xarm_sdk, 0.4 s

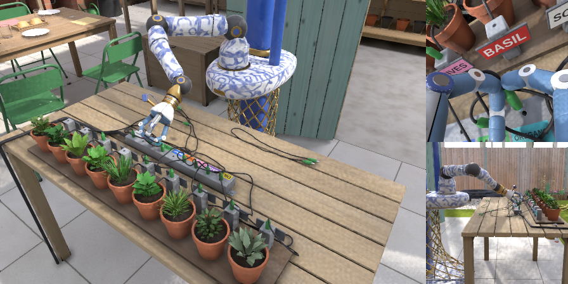R 674 44 89, 88 6 -46, -37 -51 -78, 2, tips 0 -4 133, 11 7 132, -8 5 133. Base. Camera 1262 795 736, -64 -49 -58, -60 80 -1
arm.set_servo_cartesian([674.2, 43.5, 89.1, -120.9, -25.2, -71.6])
arm.set_gripper_position(9)
arm.move_thumb(0.0, -3.7, 132.6)
arm.move_index(11.3, 7.0, 132.5)
arm.move_middle(-8.0, 4.8, 133.0)
base.move(0.0, 0.0, 0.0)

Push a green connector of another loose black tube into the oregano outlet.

arm.set_servo_cartesian([671.7, 41.8, 80.6, -120.9, -25.2, -71.6])
arm.set_gripper_position(0)
arm.move_thumb(0.0, -1.3, 131.2)
arm.move_index(8.8, 5.0, 131.0)
arm.move_middle(-3.6, 1.8, 129.7)
